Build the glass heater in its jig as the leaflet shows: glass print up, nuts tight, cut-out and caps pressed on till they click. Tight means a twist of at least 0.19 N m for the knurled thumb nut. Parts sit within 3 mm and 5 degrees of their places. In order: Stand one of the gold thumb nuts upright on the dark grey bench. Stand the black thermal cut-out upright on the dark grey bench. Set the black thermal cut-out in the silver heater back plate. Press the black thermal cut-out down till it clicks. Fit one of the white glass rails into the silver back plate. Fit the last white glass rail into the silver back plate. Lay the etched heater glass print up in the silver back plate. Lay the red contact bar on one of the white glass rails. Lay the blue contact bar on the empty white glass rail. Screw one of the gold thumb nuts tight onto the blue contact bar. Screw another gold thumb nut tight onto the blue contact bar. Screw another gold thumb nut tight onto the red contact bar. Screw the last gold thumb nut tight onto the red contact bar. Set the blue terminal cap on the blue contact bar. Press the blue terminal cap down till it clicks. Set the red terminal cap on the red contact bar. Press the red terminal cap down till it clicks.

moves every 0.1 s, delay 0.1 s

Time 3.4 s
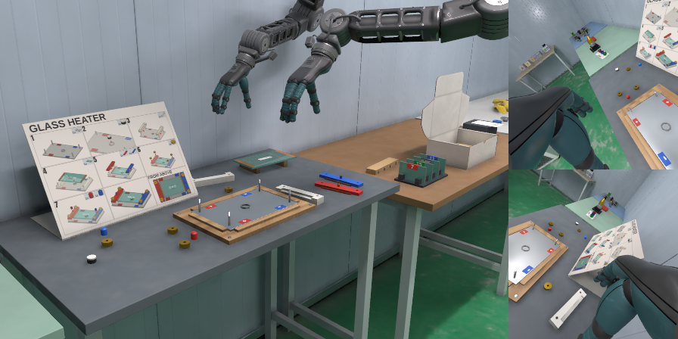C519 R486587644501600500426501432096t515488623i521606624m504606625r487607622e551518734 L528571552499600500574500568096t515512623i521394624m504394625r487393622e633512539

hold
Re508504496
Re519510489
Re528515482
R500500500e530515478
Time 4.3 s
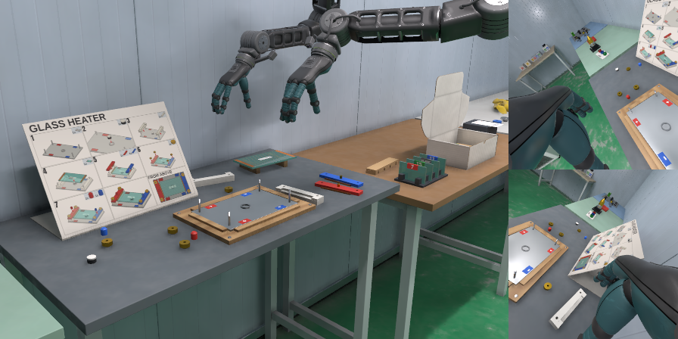C519 R486587644501600500426501432096t515488623i521606624m504606625r487607622e566526723 L528571552500600500574500568096t515512623i521394624m504394625r487393622e633512539

Re525509468
Re519507474
hold
hold
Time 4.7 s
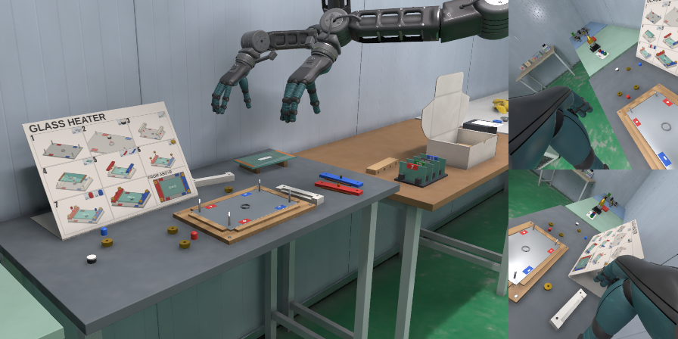C519 R486587643501600500426501432096t515488623i521606624m504606625r487607622e576530711 L528571552500600500574500568096t515512623i521394624m504394625r487393622e633512539

hold
hold
R501496496499499501500 L503497492
R503491492498498501500e495498508 L506493483
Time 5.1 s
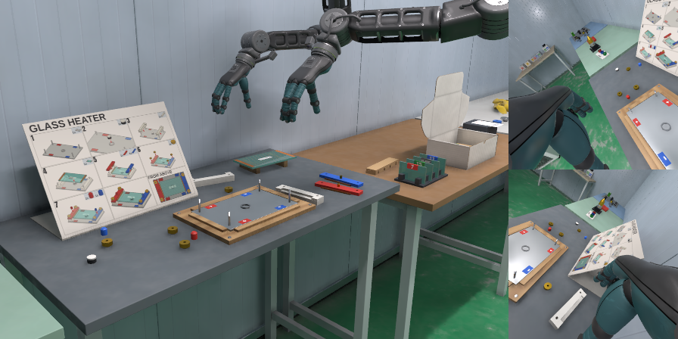C519 R486587644501600500426501432096t515488623i521606624m504606625r487607622e576530710 L528571552500600500574500568096t515512623i521394624m504394625r487393622e633512539

R507483484496496501500e488495518 L510487470
R509475478495494502500e480493526 L513483462
R514466469492492503500e475491528 L515480456
R518459462490490504500e480494518 L516480453
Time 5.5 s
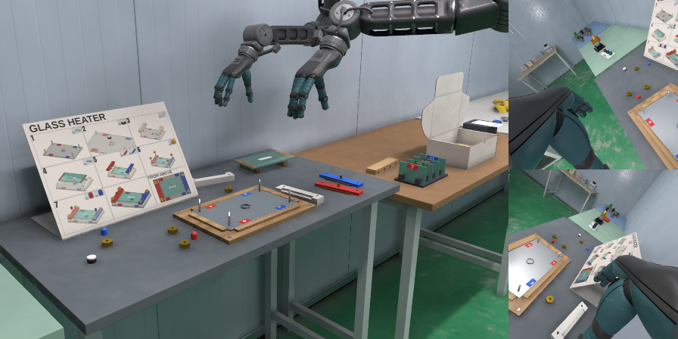C519 R490577634497600493432493427096t515488623i521606624m504606625r487607622e569527719 L533565537499600500574500568096t515512623i521394624m504394625r487393622e641506532

R522450456489488504500 L516480453
R526444452488486505500 L517479452
R529437449486485505500 L517480453
R532432448485484505500 L517480452
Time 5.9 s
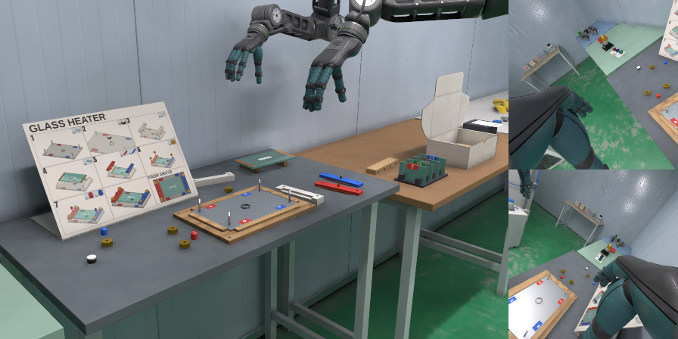C519 R500554614494597475448476418096t515488623i521606624m504606625r487607622e564528719 L539556518500600500574500568096t515512623i521394624m504394625r487393622e649498526

R535428447485484506500 L516480452
R538427449485484506500e481511471 L516479453e515478490
R540427452485483506500e480512464 L516479453
R540427454485483506500e478510458 L517479452
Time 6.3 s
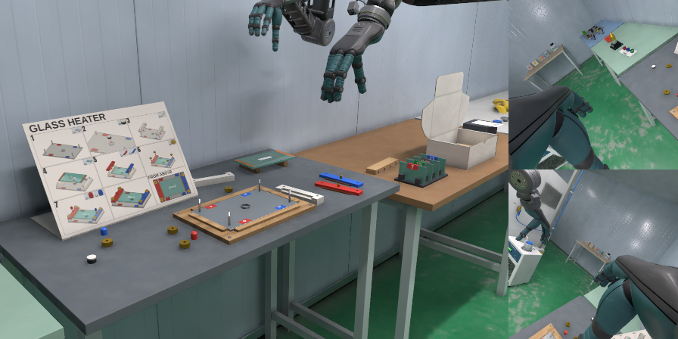C519 R512528595493590457467457416096t515488623i521606624m504606625r487607622e558531712 L545549501500600500574500568096t515512623i521394624m504394625r487393622e654492523

R539430459486485505500 L517480453
R537434463487486504500e464502459 L517480453
R534442469488487504500e462498462 L516481455
R530448474489488504500e463494465 L513483460
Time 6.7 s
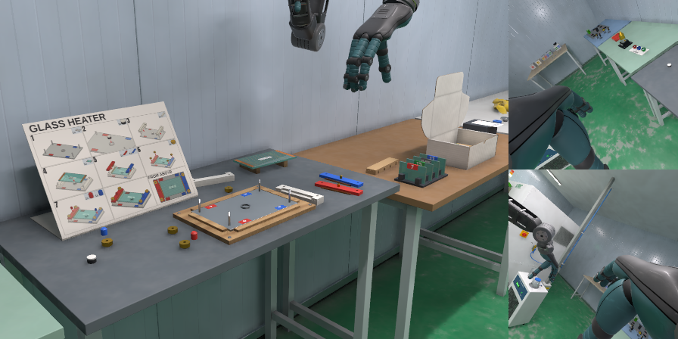C519 R528500577498580440489440421096t515488623i521606624m504606625r487607622e548534694 L552541481500600500574500568096t515512623i521394624m504394625r487393622e658485520

R527457479491490503500e468492470 L511487469
R521466484493492503500e476492474 L507491480
R514477490495495502500e488496481 L503496491
R510486494496497501500
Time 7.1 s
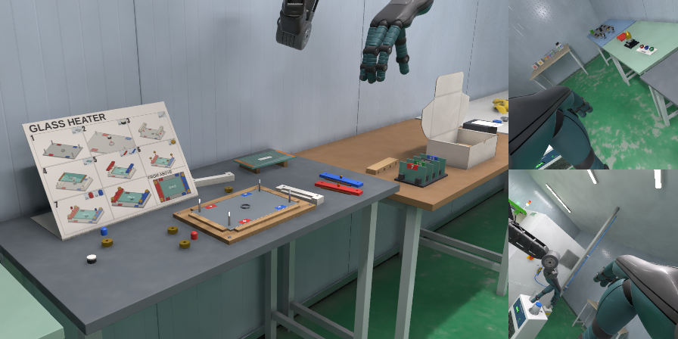C519 R538483569502572431502431428096t515488623i521606624m504606625r487607622e534531681 L556536470500600500574500568096t515512623i521394624m504394625r487393622e659481519

R504493497498498500500
R501498499
hold
hold
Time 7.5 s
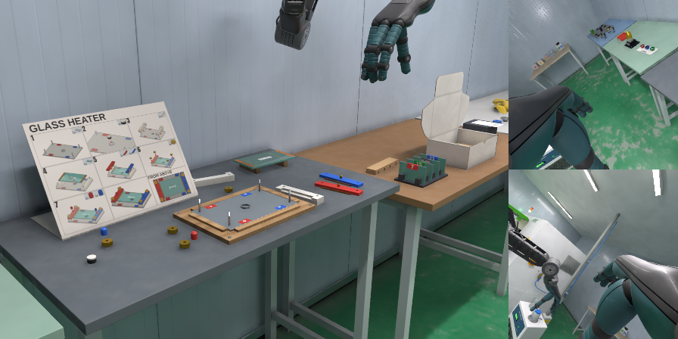C519 R540480568504571429504429430096t515488623i521606624m504606625r487607622e533530678 L556536469500600500574500568096t515512623i521394624m504394625r487393622e659481519

R500500500
Re512503496
Re523506491
Re527507490
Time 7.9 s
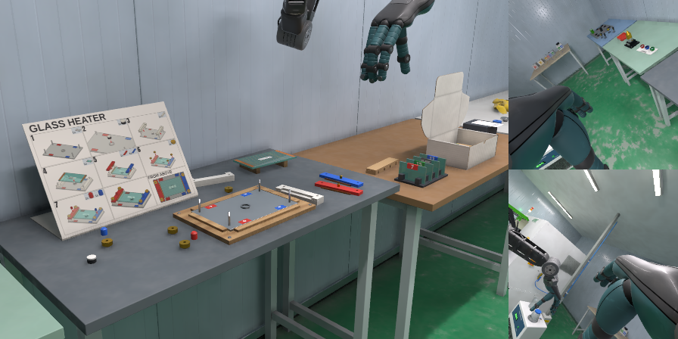C519 R540480568504570429504429430096t515488623i521606624m504606625r487607622e535531677 L556536469500600500574500568096t515512623i521394624m504394625r487393622e659481519

hold
L500500500
hold
hold
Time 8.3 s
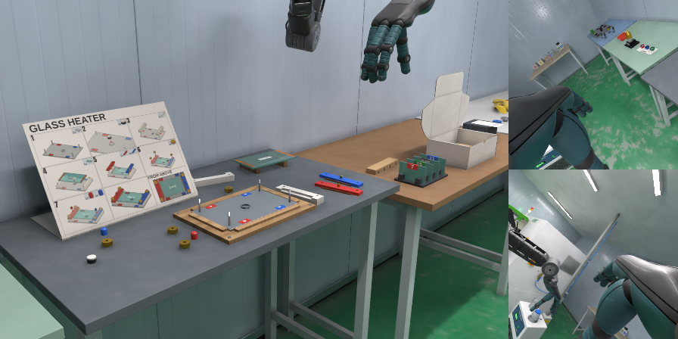C519 R540480568504570429504429430096t515488623i521606624m504606625r487607622e541533675 L556536469500600500574500568096t515512623i521394624m504394625r487393622e659481519

hold
Lr500501500
Li501500500m501500500r500518501
Li502500500r501547490
Li502500500m502500500r502562461
Lr502544450
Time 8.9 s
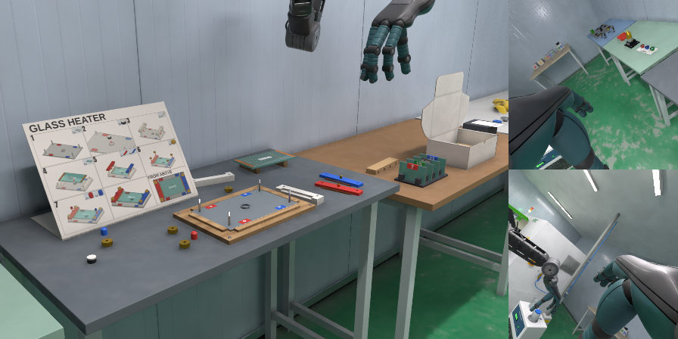C519 R540480568504571429504429430096t515488623i521606624m504606625r487607622e541533675 L556536469500600500574500568096t515512623i522395624m505394625r488429617e659481519

Lr502517457
Lr501502480
Lr500500493
hold
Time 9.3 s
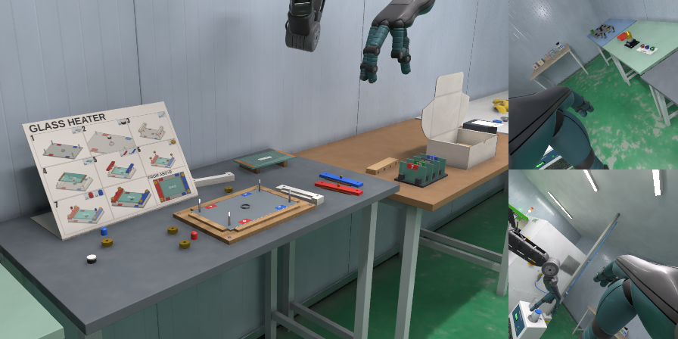C519 R540480568504571429504429430096t515488623i521606624m504606625r487607622e541533675 L556536469500600500574500568096t515512623i523394624m506394625r490460567e659481519

B503500494
B510500484
B519500470
B527501457
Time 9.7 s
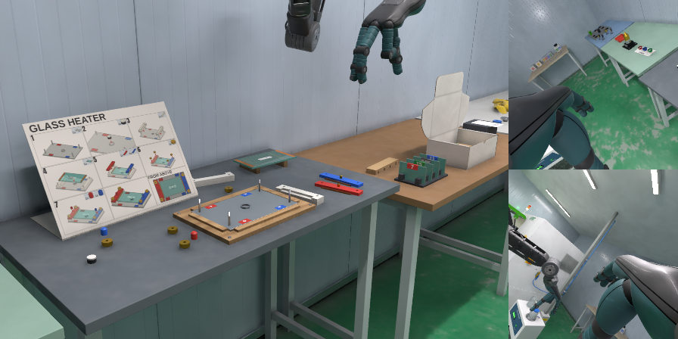C519 R536480568502571429502429429096t515488623i521606624m504606625r487607622e541533675 L549536469500600500575500566096t515512623i523394624m506394625r490460566e656481517

B534502446
B541503436
B546505429
B549508423
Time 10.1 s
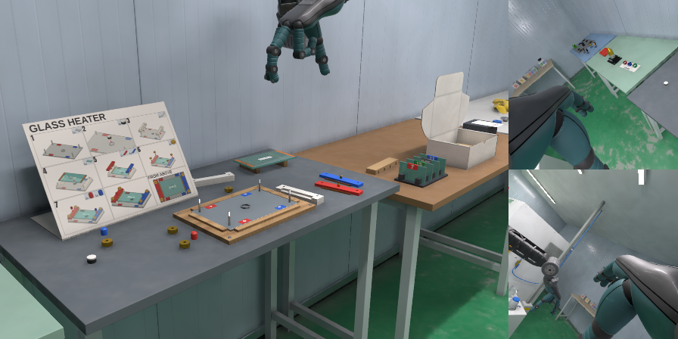C519 R511480571488570430489429430096t515488623i521606624m504606625r487607622e535533676 L505536472500600500586500550096t515512623i523394624m506394625r490460566e616481498

B551511420
B551514418
B549517419
B546519423
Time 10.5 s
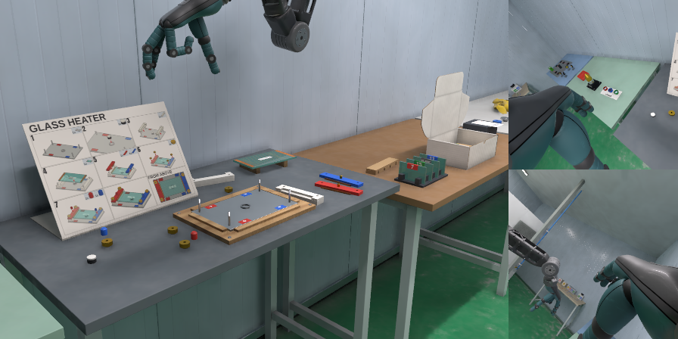C519 R483480578473570434473429435096t515488623i521606624m504606625r487607622e530533674 L454536482500600500596500529096t515512623i523394624m506394625r490460566e569481482

B541519429
B535519437
B528517447
B521515458
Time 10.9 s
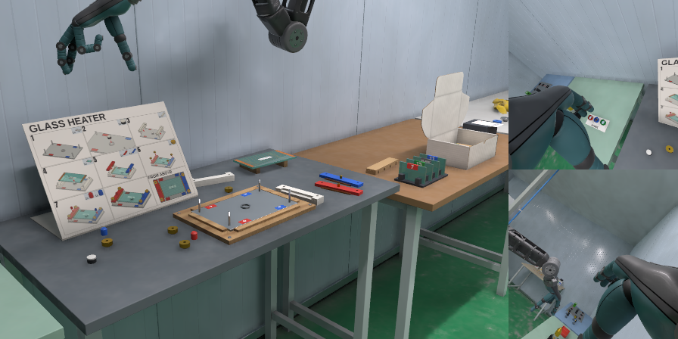C519 R466480584462570440462429440096t515488623i521606624m504606625r487607622e529533671 L422536495500600500599500513096t515512623i523394624m506394625r490460566e539481476

B514511470
B508506484
hold
hold
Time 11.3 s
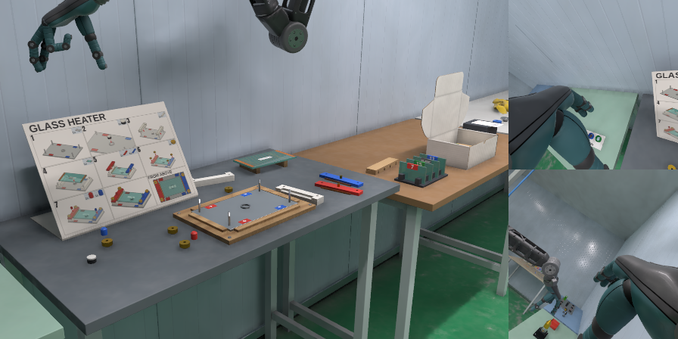C519 R460480587458570443458429443096t515488623i521606624m504606625r487607622e529533669 L409536501500600500600500505096t515512623i523394624m506394625r490460566e521481474

hold
hold
hold
hold
R500503500 L500503500
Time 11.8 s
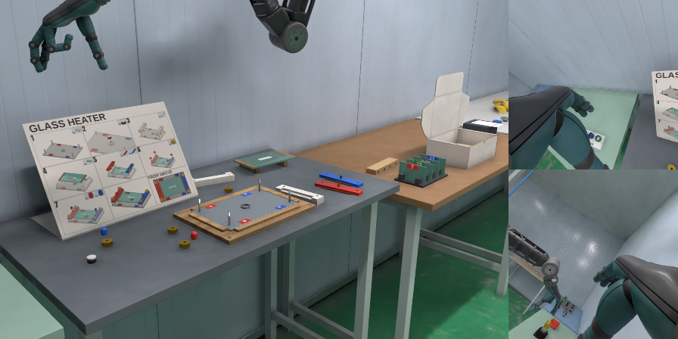C519 R460480587458571443458429443096t515488623i521606624m504606625r487607622e529533669 L410536501500600500600500506096t515512623i523394624m506394625r490460566e521481474

R500508500e500508500 L500508500e500508500
R500514500e499514499 L500514500e500514500
R500518500e498520499 L500519500e500520500
R500522500e501521501 L500521500e500521500
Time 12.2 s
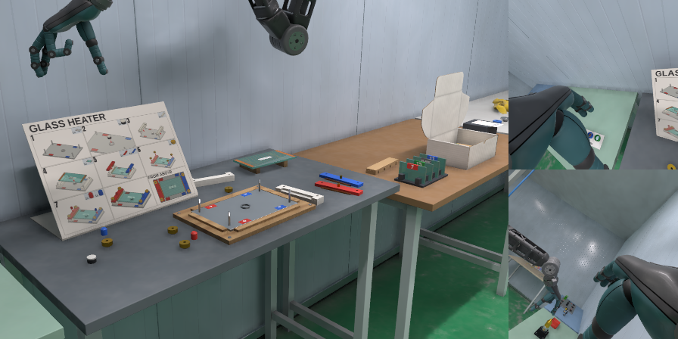C519 R460483587458571443458429443096t515488623i521606624m504606625r487607622e529536669 L410539501500600500600500506096t515512623i523394624m506394625r490460566e521484474

R500527500e504523503 L500527500e500524501
R500527500e504523503 L500527500e500524501
R500524500e502522501 L500524500e500523500
R500522500e500522500 L500522500e500521500
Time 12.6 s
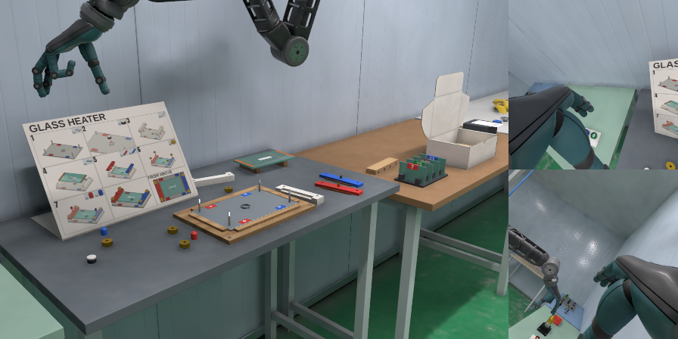C519 R460493587458571443458429443096t515488623i521606624m504606625r487607622e530544670 L410549501500600500600500506096t515512623i523394624m506394625r490460566e521494474

R500522500e500522500 L500522500e500522500
R500521500e499522499 L500521500e500522500
R500521500e499522499 L500521500e500522500
R500522500e500522500 L500522500e500522500
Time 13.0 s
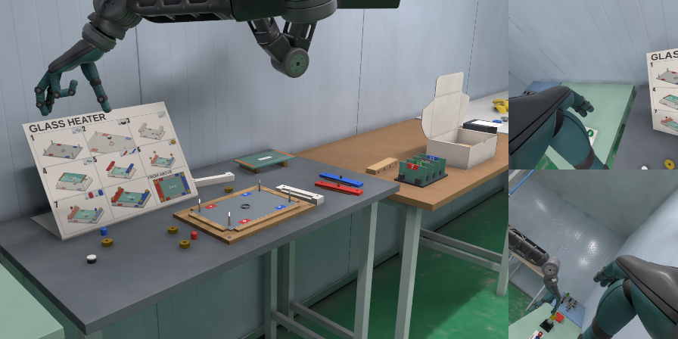C519 R460504587458571443458429443096t515488623i521606624m504606625r487607622e530556670 L410559501500600500600500506096t515512623i523394624m506394625r490460566e521505474

R500521500e499522500 L500522500e500522500
R500521500e500522500 L500522500e500522500
R500520500e499521499 L500520500e500521500
R500521500e500521500 L500520500e500521500
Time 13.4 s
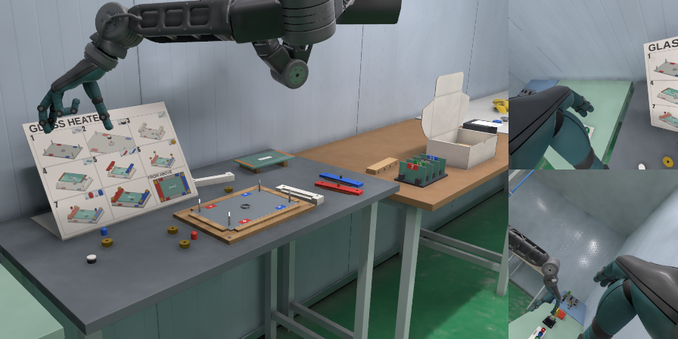C519 R460511587458570443458429443096t515488623i521606624m504606625r487607622e530563670 L410567501500600500600500506096t515512623i523394624m506394625r490460566e521512474

R500521500e500521500 L500521500e500521500
R500521500e500521500 L500521500e500521500
R500521500e500521500 L500521500e500521500
R500521500e500521500 L500521500e500521500
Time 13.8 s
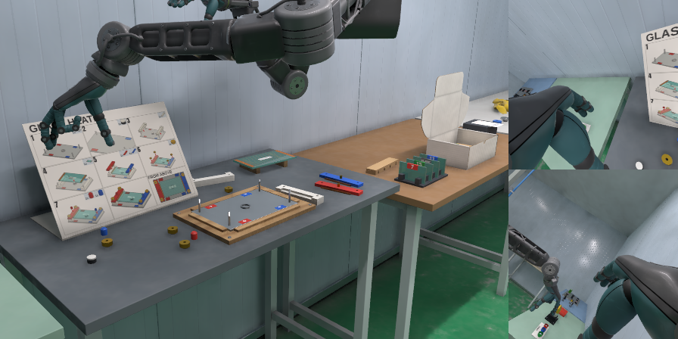C519 R460520587458570443458429443096t515488623i521606624m504606625r487607622e530571670 L409576501500600500600500506096t515512623i523394624m506394625r490460566e521520474

R500520500e499521500 L500520500e500521500
R500521500e499521500 L500521500e500521500
R500519500e498521498 L500519500e500520499
R500515500e495520496 L500515500e500518499
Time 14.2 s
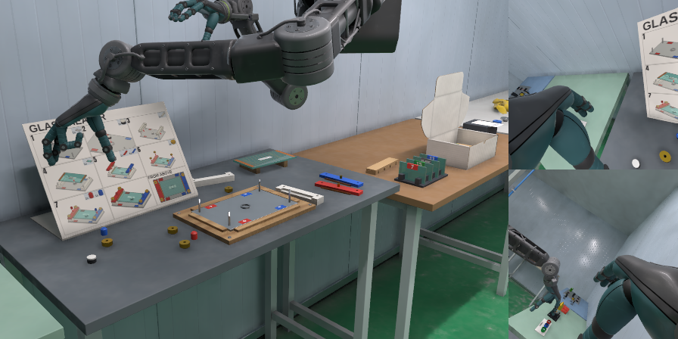C519 R460528587458570443458429443096t515488623i521606624m504606625r487607622e530580670 L410584501500600500600500506096t515512623i523394624m506394625r490460566e521529474

R500508500e495513497 L500508500e500512499
R500503500 L500503500
hold
hold
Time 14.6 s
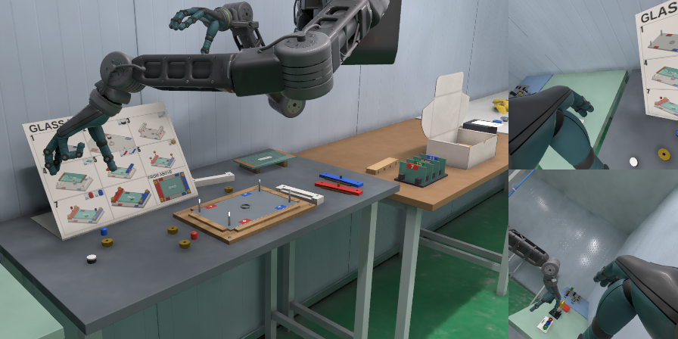C519 R460532587458570443458429443096t515488623i521606624m504606625r487607622e528585669 L410588501500600500600500506096t515512623i523394624m506394625r490460566e521534474

hold
hold
L500508500500498500500t500492501i500511501m500508500
L501518500500496500500t500488501i500515501m500512500
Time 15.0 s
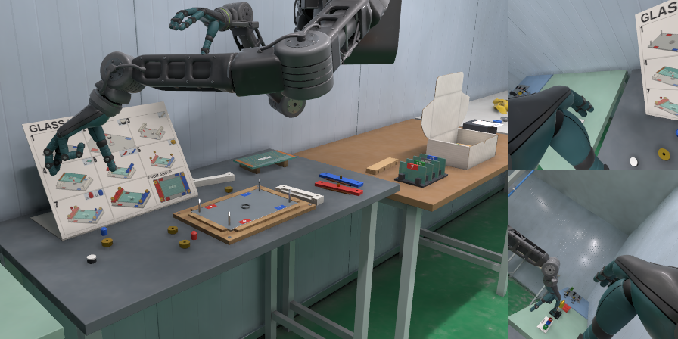C519 R460533587458570443458429443096t515488623i521606624m504606625r487607622e529585669 L410589501500600500600500506096t515512623i523395624m506394625r490460566e521534474

L501532500500492500500t500487501i501513500m500512500
L501542499500489500500t500488500i501511500m500512500
L501553499500487500500t500487500i500512500m500512500
L502558500500486500500t500488500i500512500m500512500
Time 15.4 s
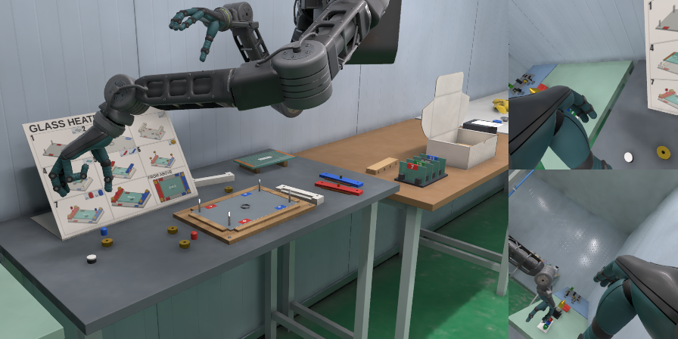C519 R460533587458571443458429443096t515488623i521606624m504606625r487607622e529585669 L410602501500600500598500518069t515496624i524413625m506410625r490460566e520539476

L502555500500486501500t500488500i500512500m500512500
L501545500500488501500t500489500i500507500m500512500
L500532499500492501500t500491500i500505500m500507500
L499521500500495500500t500498500i500504500m500505500
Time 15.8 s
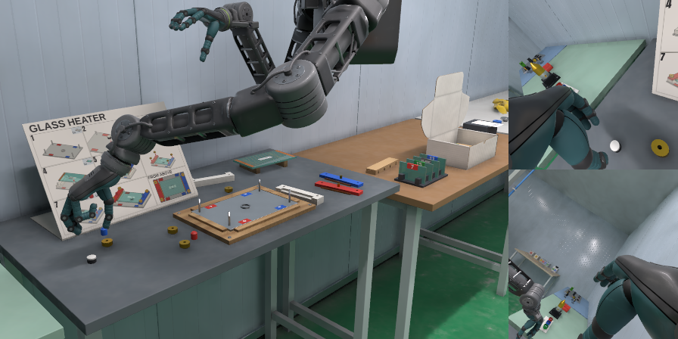C519 R460533587458571443458429443096t515488623i521606624m504606625r487607622e529585669 L410623501499600501594500535040t515481624i524427625m506426625r490460566e519548483

L500510500499497500500t500497500m500503500
L500503500t500497499m500503499r500500499
L500500500500500500500t501486497i499507499m500507498r500500497
Lt500497500i500502500m500502500r500500499
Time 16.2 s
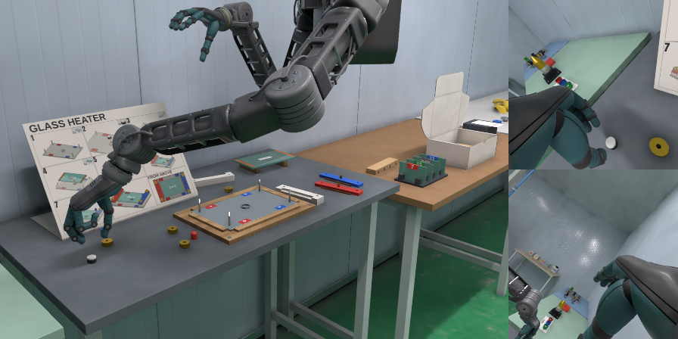C519 R460533587458571443458429443096t515488623i521606624m504606625r487607622e529585669 L410627501499600500592501539031t515476624i524430625m506430625r490460566e518551486

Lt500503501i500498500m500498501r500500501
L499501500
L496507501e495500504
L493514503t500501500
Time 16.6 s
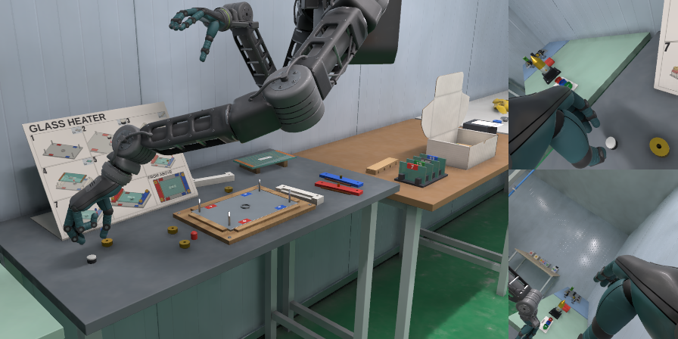C519 R460533587458571443458429443096t515488623i521606624m504606625r487607622e529585669 L410627501499600500592500538031t515476624i524430625m506430625r490460566e518551486

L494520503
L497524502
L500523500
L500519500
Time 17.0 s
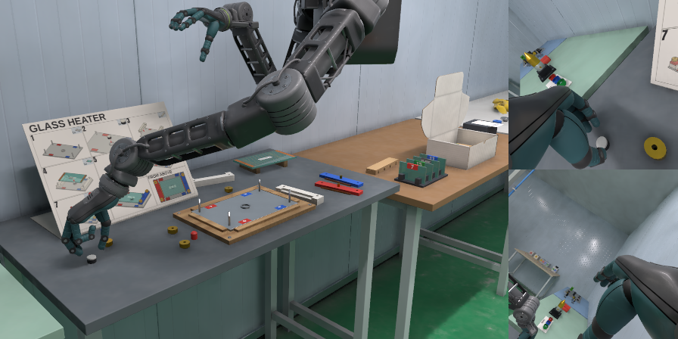C519 R460533587458571443458429443096t515488623i521606624m504606625r487607622e529585669 L408636502500600500592500538032t515477624i524430625m506429625r490460566e514553491

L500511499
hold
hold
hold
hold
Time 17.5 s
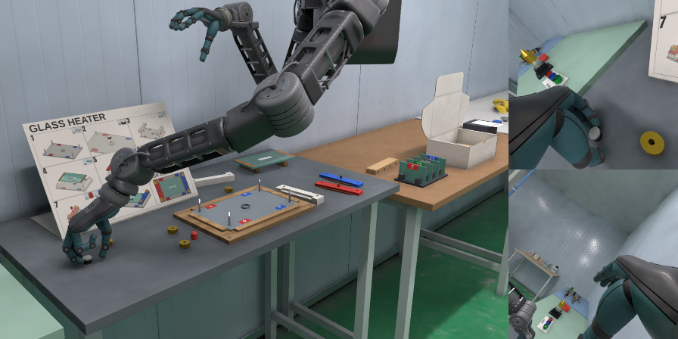C519 R460533587458570443458429443096t515488623i521606624m504606625r487607622e529585669 L408640502499600500592500538032t515477624i524429625m506429625r490460566e514555493

L500492500
L500484500
L499474499
L500471499501499500500
